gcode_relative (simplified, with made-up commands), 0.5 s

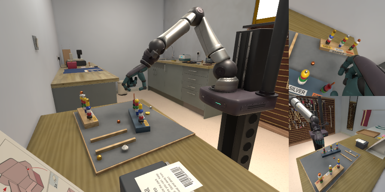R 545 -41 133, 2 11 -99, 98 -20 0, 23, tips 17 20 106, 17 73 108, 7 44 70, -10 40 62, -21 39 55. Base. Camera 704 667 334, -27 -92 -30, -96 29 -2

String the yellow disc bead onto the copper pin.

G91 G1 X-40.9 Y10.0 Z-17.7 A-0.2 B0.1 C-19.1 S23.6
M100 (middle) 0.0 0.0 1.1
M100 (ring) 0.1 -0.3 1.9
M100 (little) -0.8 0.3 3.3
